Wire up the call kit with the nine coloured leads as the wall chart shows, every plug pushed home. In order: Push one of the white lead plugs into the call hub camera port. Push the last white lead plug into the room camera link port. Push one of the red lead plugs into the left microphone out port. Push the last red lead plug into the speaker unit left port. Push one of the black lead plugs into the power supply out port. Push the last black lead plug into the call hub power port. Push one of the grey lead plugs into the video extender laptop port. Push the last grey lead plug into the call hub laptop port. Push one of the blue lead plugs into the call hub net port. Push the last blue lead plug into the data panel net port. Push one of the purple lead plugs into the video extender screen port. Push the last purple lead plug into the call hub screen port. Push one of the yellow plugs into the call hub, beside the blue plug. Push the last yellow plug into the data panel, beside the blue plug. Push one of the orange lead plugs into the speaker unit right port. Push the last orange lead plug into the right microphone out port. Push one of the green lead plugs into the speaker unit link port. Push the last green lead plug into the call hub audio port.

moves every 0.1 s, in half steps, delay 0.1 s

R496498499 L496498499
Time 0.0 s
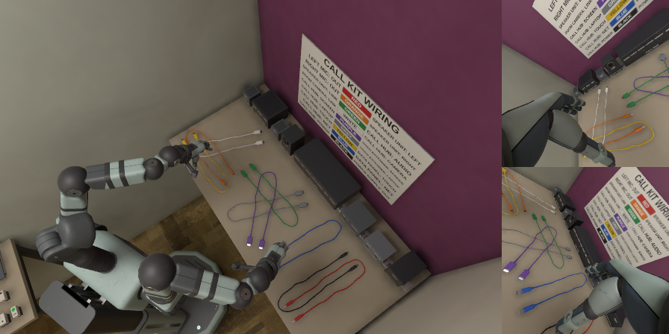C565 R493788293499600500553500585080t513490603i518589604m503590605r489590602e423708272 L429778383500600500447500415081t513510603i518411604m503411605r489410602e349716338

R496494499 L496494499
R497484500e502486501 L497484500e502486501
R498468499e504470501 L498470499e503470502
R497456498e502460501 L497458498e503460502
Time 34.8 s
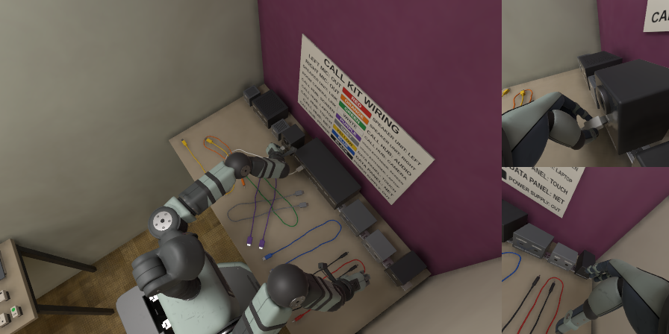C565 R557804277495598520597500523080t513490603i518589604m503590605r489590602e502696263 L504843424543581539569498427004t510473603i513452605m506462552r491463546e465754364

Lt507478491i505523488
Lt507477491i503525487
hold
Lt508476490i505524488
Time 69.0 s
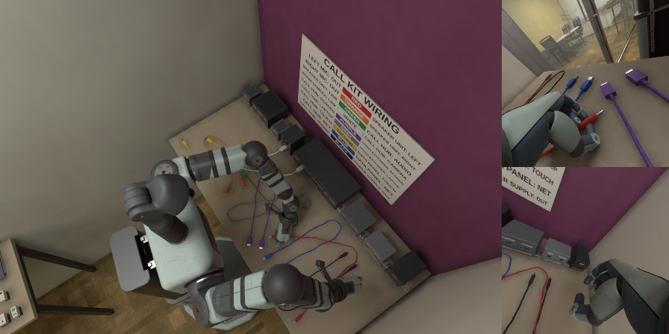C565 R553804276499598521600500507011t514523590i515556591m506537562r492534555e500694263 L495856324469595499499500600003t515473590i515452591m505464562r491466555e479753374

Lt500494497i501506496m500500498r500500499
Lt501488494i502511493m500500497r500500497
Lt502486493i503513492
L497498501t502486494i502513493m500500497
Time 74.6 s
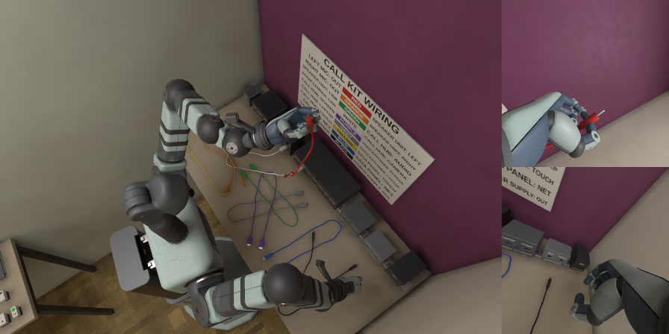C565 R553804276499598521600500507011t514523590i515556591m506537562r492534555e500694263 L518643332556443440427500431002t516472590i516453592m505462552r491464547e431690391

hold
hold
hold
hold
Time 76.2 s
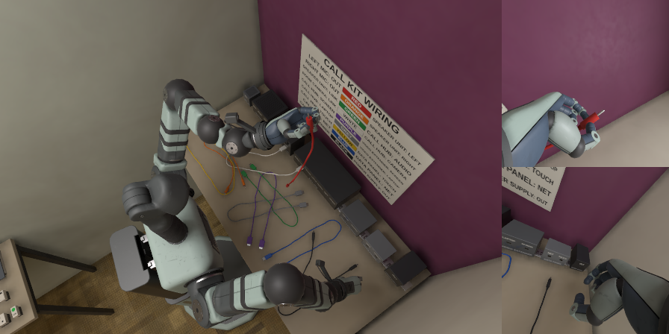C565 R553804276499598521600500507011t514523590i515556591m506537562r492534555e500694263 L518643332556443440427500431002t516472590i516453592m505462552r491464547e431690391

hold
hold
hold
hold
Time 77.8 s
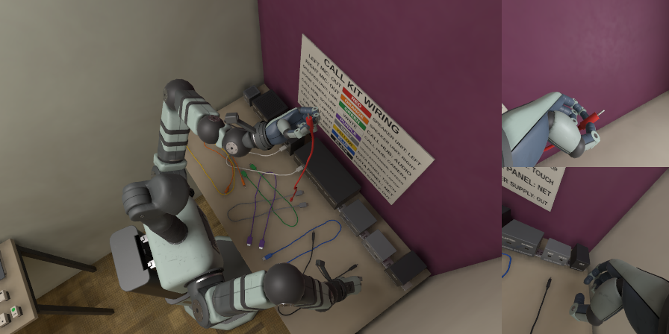C565 R553804276499598521600500507011t514523590i515556591m506537562r492534555e500694263 L518643332556443440427500431002t516472590i516453592m505462552r491464547e431690391

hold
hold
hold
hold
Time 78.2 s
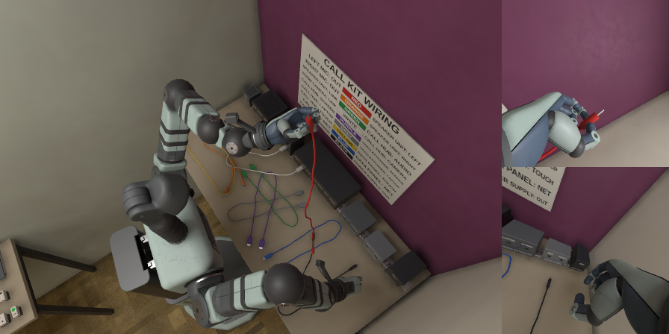C565 R553804276499598521600500507011t514523590i515556591m506537562r492534555e500694263 L518643332556443440427500431002t516472590i516453592m505462552r491464547e431690391

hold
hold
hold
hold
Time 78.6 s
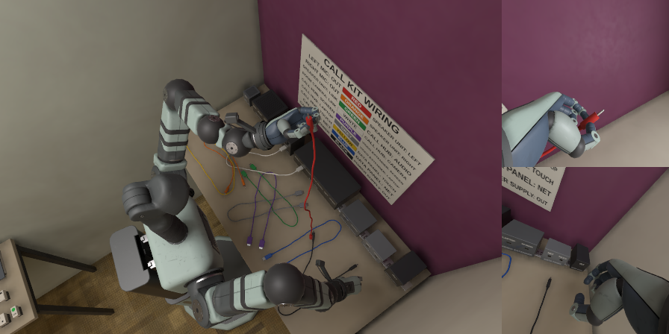C565 R553804276499598521600500507011t514523590i515556591m506537562r492534555e500694263 L518643332556443440427500431002t516472590i516453592m505462552r491464547e431690391

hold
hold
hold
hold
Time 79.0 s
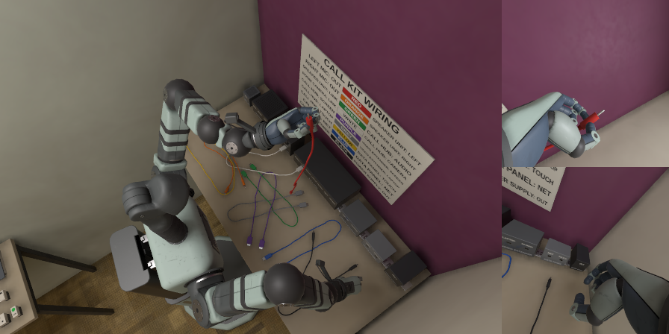C565 R553804276499598521600500507011t514523590i515556591m506537562r492534555e500694263 L518643332556443440427500431002t516472590i516453592m505462552r491464547e431690391

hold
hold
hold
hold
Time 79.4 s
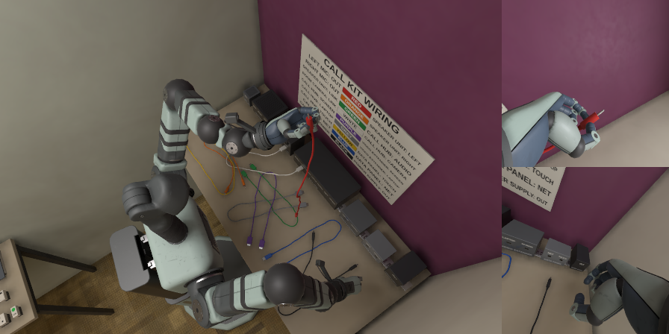C565 R553804276499598521600500507011t514523590i515556591m506537562r492534555e500694263 L518643332556443440427500431002t516472590i516453592m505462552r491464547e431690391

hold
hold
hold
Lt500494498i501507496
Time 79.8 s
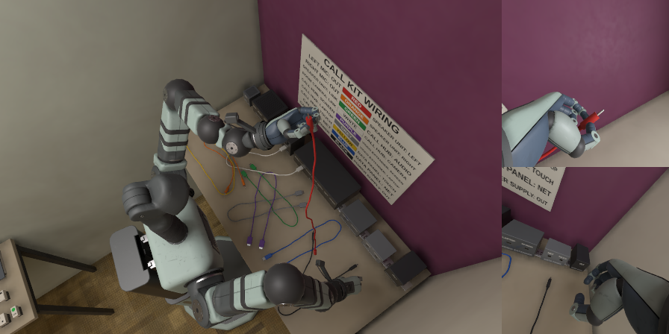C565 R553804276499598521600500507011t514523590i515556591m506537562r492534555e500694263 L518643332556443440427500431002t516472590i516453592m505462552r491464547e431690391

hold
hold
hold
hold
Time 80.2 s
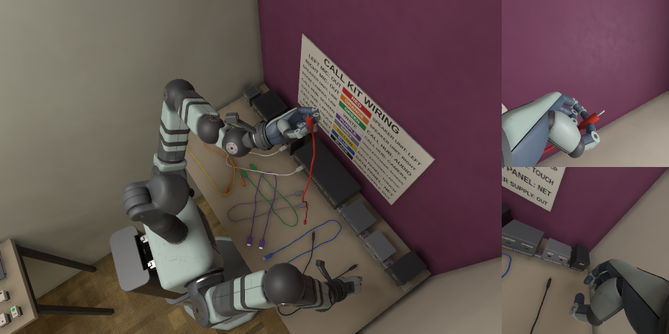C565 R553804276499598521600500507011t514523590i515556591m506537562r492534555e500694263 L518643332556443440427500431002t516472590i516453592m505462552r491464547e431690391

hold
hold
hold
hold
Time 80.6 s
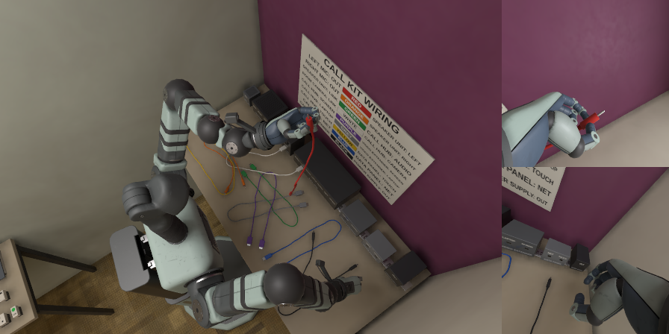C565 R553804276499598521600500507011t514523590i515556591m506537562r492534555e500694263 L518643332556443440427500431002t516472590i516453592m505462552r491464547e431690391

hold
hold
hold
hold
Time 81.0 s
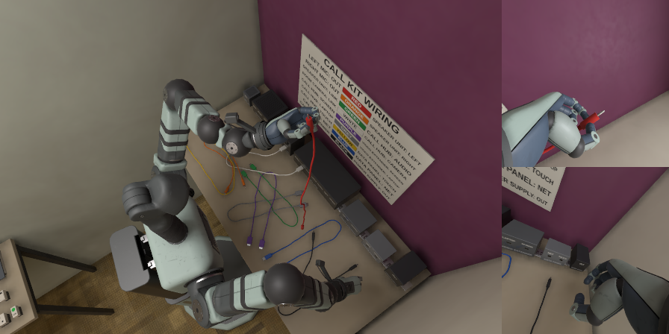C565 R553804276499598521600500507011t514523590i515556591m506537562r492534555e500694263 L518643332556443440427500431002t516472590i516453592m505462552r491464547e431690391

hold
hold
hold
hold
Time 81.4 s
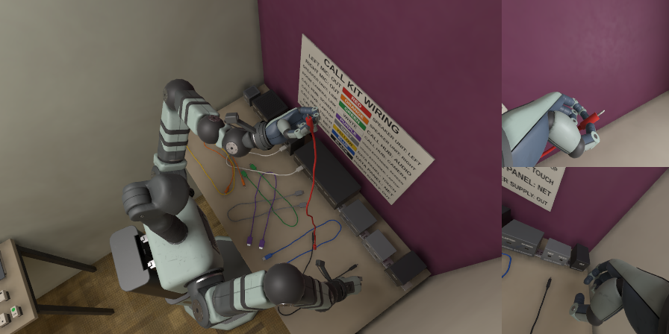C565 R553804276499598521600500507011t514523590i515556591m506537562r492534555e500694263 L518643332556443440427500431002t516472590i516453592m505462552r491464547e431690391

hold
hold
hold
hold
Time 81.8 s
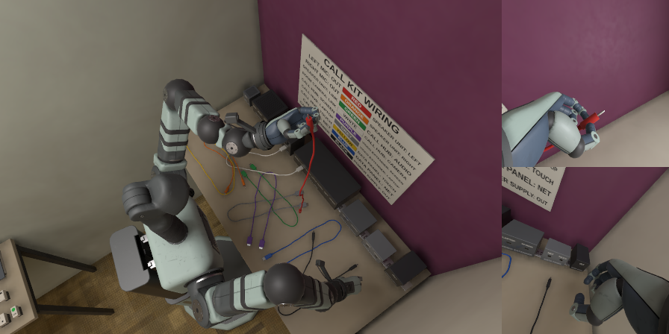C565 R553804276499598521600500507011t514523590i515556591m506537562r492534555e500694263 L518643332556443440427500431002t516472590i516453592m505462552r491464547e431690391

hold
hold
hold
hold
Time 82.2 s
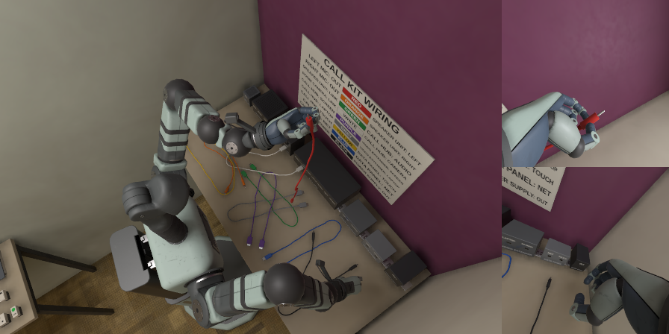C565 R553804276499598521600500507011t514523590i515556591m506537562r492534555e500694263 L518643332556443440427500431002t516472590i516453592m505462552r491464547e431690391

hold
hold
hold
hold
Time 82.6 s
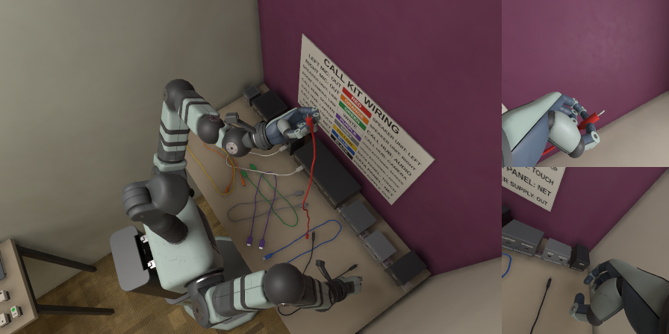C565 R553804276499598521600500507011t514523590i515556591m506537562r492534555e500694263 L518643332556443440427500431002t516472590i516453592m505462552r491464547e431690391

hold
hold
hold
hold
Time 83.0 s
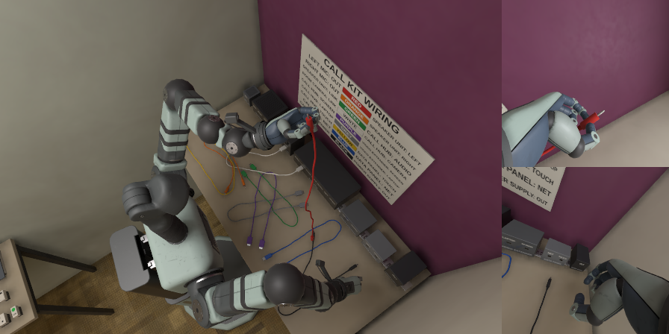C565 R553804276499598521600500507011t514523590i515556591m506537562r492534555e500694263 L518643332556443440427500431002t516472590i516453592m505462552r491464547e431690391

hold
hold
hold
L487500516
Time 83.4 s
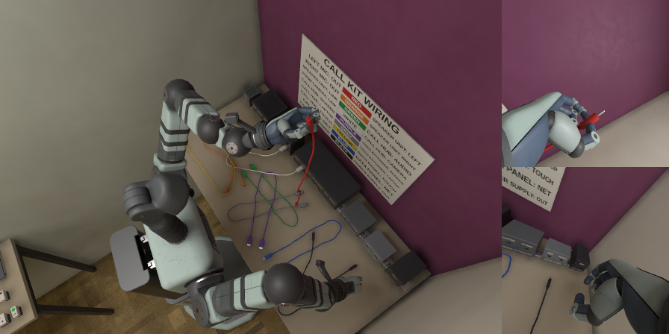C565 R553804276499598521600500507011t514523590i515556591m506537562r492534555e500694263 L518643332556443440427500431002t516472590i516453592m505462552r491464547e431690391

L475500537
L460500568
L445502592
L437504605
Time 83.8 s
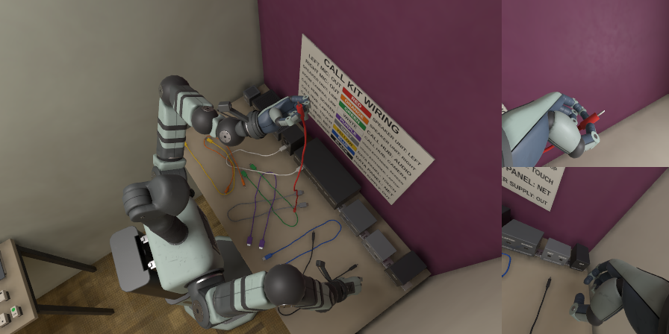C565 R553804275499598521600500507011t514523590i515556591m506537562r492534555e500694263 L512643342556443440428500431002t516472590i516453592m505462552r491464547e425693397

L435504609
L435504609t501494497
L436504607
L436504607
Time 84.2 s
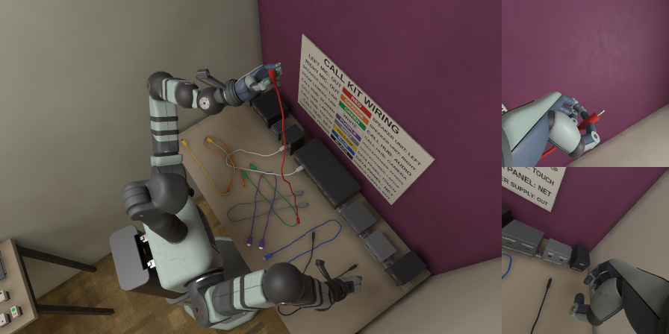C565 R553804276499598521600500507011t514523590i515556591m506537562r492534555e500694263 L499644366556443441428500431002t516472590i516453592m505462552r491464547e410705412

L436504607
L438504608
L438504608
L436502607
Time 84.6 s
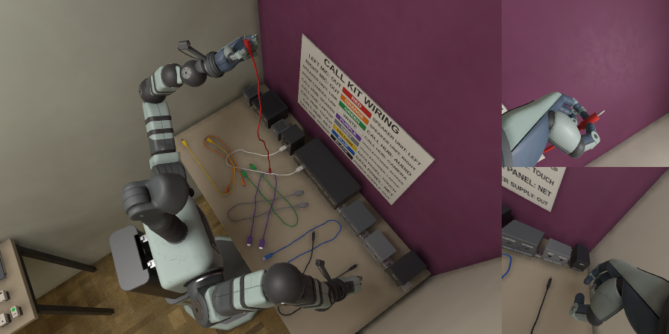C565 R553804276499598521600500507011t514523590i515556591m506537562r492534555e500694263 L485645390556443441428500431002t516472590i516453591m505462552r491464547e396720420

L436502607
L436504607
L437504605
L437502604
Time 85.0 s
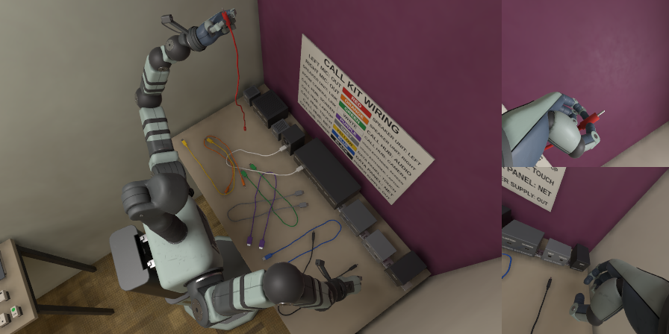C565 R553804276499598521600500507011t514523590i515556591m506537562r492534555e500694263 L471647415556443440428501431002t516472590i516453591m505462552r491464547e388732422

L437504604499500502500
L441512596501496503500
L444526584504488506500
L452552560508474512500
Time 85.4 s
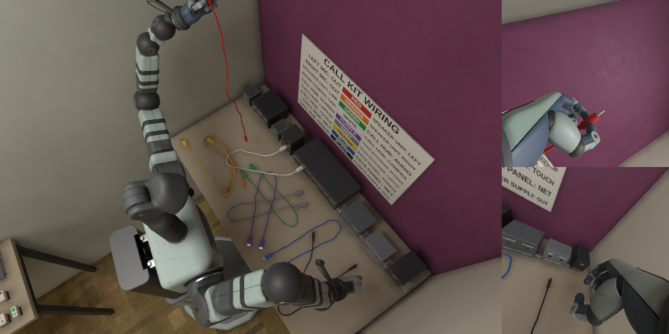C565 R553804276499598521600500507011t514523590i515556591m506537562r492534555e500694263 L458649438559444441429500429002t516472590i516453591m505462552r491464547e385735422

L459578534512462518500t501493497
L464598517516454524500t501491496i501509494
Re501504503 L468608508516452529500t501490495i501510493e462568488
L472612505515458531500t502488495i502511493e460566481
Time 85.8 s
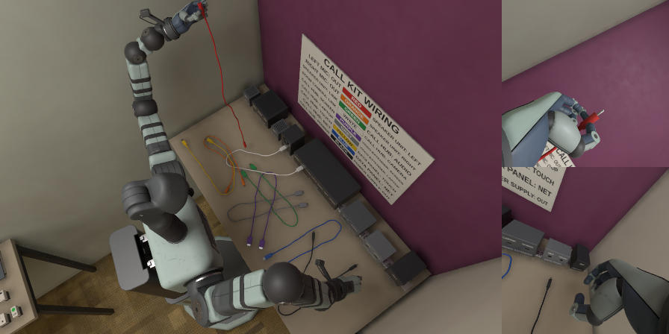C565 R553804276499598521600500507011t514523590i515556591m506537562r492534555e500694263 L450668447581459458453498412002t516472590i516453591m505462552r491464547e379746421

L473616506514464532500t502487493i502512492e462562477
L473616508512468533500t502485493i501514491e464558473
L476616509507472534500i503513492e468550473
L476618509506476535500i503514492
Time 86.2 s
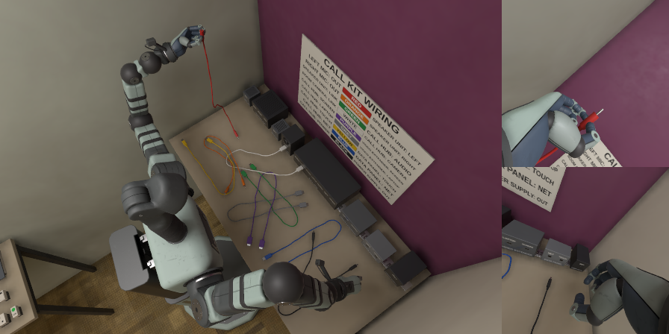C565 R553804276499598521600500507011t514523590i515556591m506537562r492534555e500694263 L445695450597484480479499402001t516472590i516454591m505462552r491464547e371759416

L478616510505476535500
L480616511503476534500e459538458
L480616511503478534500t501487493i503513492e458530456
L482616512500480535500t501491496i502508495e462522457
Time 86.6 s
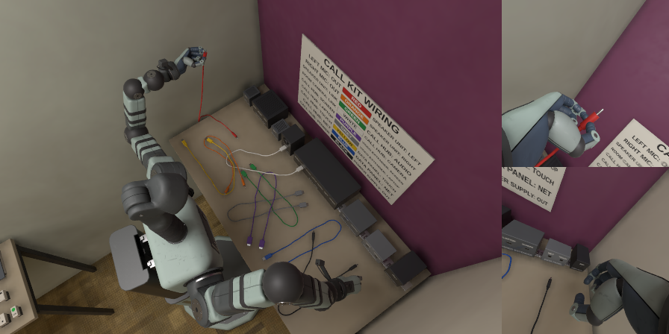C565 R553804276499598521600500507011t514523590i515556591m506537562r492534555e500695263 L441722454600510498498499400001t516472590i516453591m505462552r491464547e363769408

L485618515498480534500t500494497i501507496e459512454
L487618516496480533500
L487618516496480535500
L490616518494480534500
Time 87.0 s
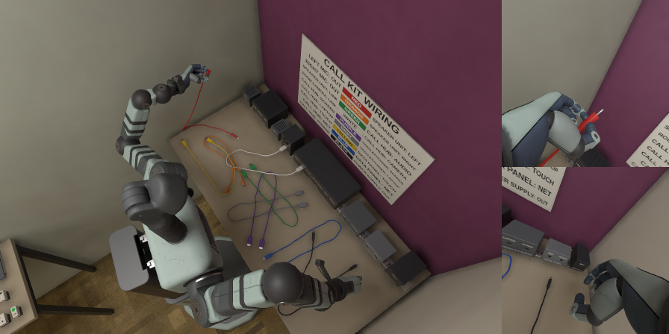C565 R553804276499598521600500507011t514523590i515556591m506537562r492534555e500695263 L438749458593535513514499401002t516472590i515453591m505462552r491464547e355773399

L491616520494480534500t501492497
L491618520492482534500t501493497
L493616521491482531500t501492497
L495618522490482533500
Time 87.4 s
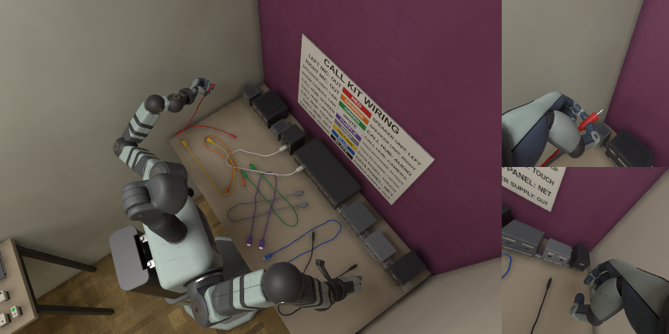C565 R553804276499598521600500507011t514523590i515556591m506537562r492534555e500695263 L435776464579558522528499404002t516472590i515453591m505462552r491464547e353774396

L496618524490482533500t501491496i502508495e517490527
L498616525488484532500t501489495i502510494
L498618525486484531500t501488494i503511493
L498618525485484530500t501486494i502513492
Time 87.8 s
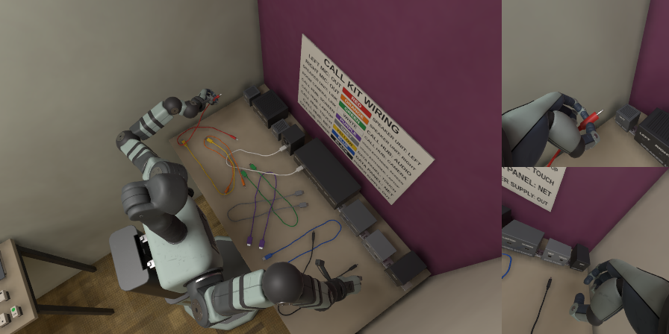C565 R553804276499598521600500507011t514523590i515556591m506537562r492534555e500695263 L435803470559577525540499409002t516472590i517453591m505462552r491464547e356771401

L498616525485482530500t501485493i502514491
L499608523485484529500t501485492
L499600522486486527500
L499586522489488521500
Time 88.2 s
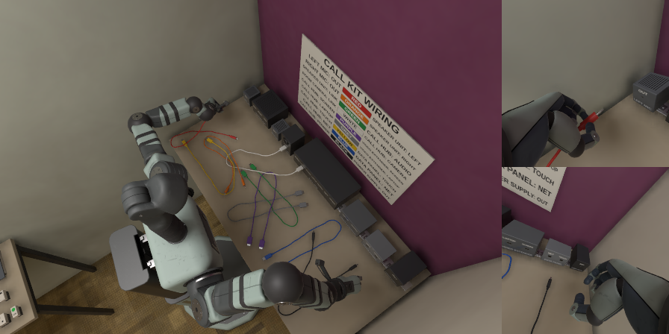C565 R553804276499598521600500507011t514523590i515556591m506537562r492534555e500695263 L434829476538590521551499414001t516471590i516453591m505462552r491464547e369762414

L502570525490490518500
L511556524494492513500
L525538522497496507500
L529522515
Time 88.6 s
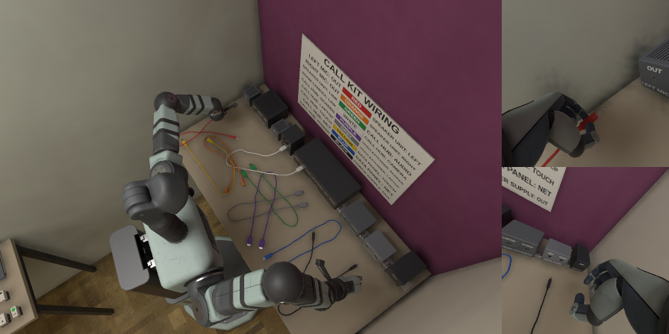C565 R553804276499598521600500507011t514523590i515556591m506537562r492534555e500695263 L436845481525595518557500418001t516471590i516453591m505462552r491464547e398748426

L520508509
L509500504t501489494i502511493
Lt500494497i501507496
hold
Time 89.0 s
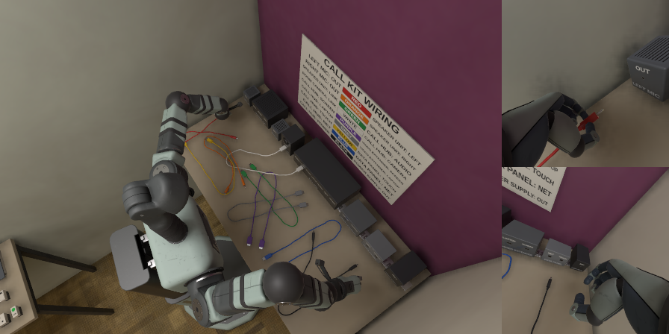C565 R553804276499598521600500507011t514523590i515556591m506537562r492534555e500694263 L440847484525595517557500418001t516472590i516453591m505462552r491464547e409749427

hold
hold
L499498497
L501498498
L507496505500502500500
